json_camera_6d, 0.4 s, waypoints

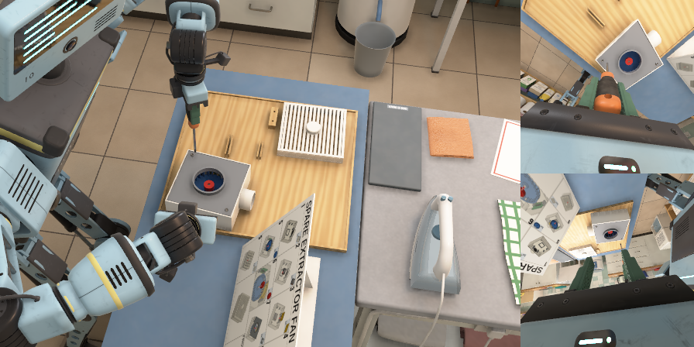R -135 91 1348, 3 -8 100, -99 -11 2, 50. L -158 -142 1582, -4 60 80, 34 76 -55, 32. Base. Camera 1434, 4 -60 -80
{"right": {"position": [-0.135, 0.091, 1.348], "rotation": [-0.107, 0.991, 0.086, -0.994, -0.109, 0.023], "gripper": 0.050}, "left": {"position": [-0.158, -0.142, 1.582], "rotation": [0.940, -0.248, 0.233, 0.338, 0.762, -0.552], "gripper": 0.032}, "base": [0.000, 0.000, 0.000]}

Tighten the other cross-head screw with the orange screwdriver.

{"right": {"position": [-0.135, 0.091, 1.348], "rotation": [-0.106, 0.991, 0.085, -0.994, -0.108, 0.024], "gripper": 0.050}, "left": {"position": [-0.167, -0.155, 1.589], "rotation": [0.768, -0.495, 0.407, 0.640, 0.633, -0.436], "gripper": 0.000}, "base": [0.000, 0.000, 0.000]}
